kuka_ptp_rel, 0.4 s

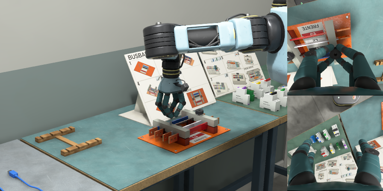R joints 95 39 -82 87 94 -102 -41, 519 -178 1139, 0 0 -100, 0 100 0, 112, tips 19 -66 131, 19 66 131, -19 66 131, -19 -66 131. L joints 70 92 -89 125 -101 75 138, 344 370 957, -1 0 -100, -22 97 1, 4, tips 19 10 131, 19 -10 130, -19 -10 130, -19 10 130. Torso joints 784. Base. Camera -1103 994 1511, 90 -32 -30, -34 -94 0

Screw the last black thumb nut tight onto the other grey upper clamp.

R: PTP_REL {A1 -0.01, A2 -0.01, A3 -0.01, A4 -0.05, A5 -0.01, A6 0.01, A7 -0.04}
L: PTP_REL {A1 -0.70, A2 -0.33, A3 -0.37, A4 -0.38, A5 -0.64, A6 -1.07, A7 0.64}
L: GRIP(4.6)
